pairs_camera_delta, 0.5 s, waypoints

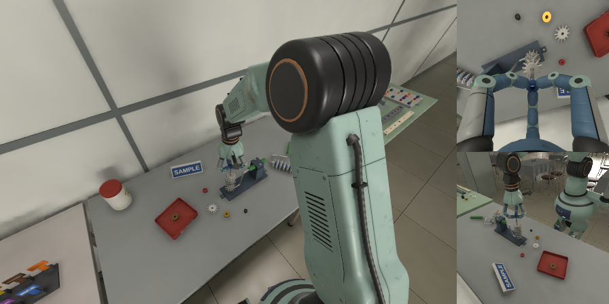R 7 62 734, 0 69 72, -95 -22 21, 15, tips 0 -16 131, 13 7 131, -14 8 131. Base. Camera 755, 0 -69 -73

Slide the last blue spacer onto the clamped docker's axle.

position x=+1 y=+6 z=+6 grip=-14 thumb thumb_x=+0 thumb_y=+4 thumb_z=-2 index index_x=-6 index_y=-3 index_z=-4 middle middle_x=+6 middle_y=-3 middle_z=-4 | base forward=+0 left=+0 turn_left=+0.0
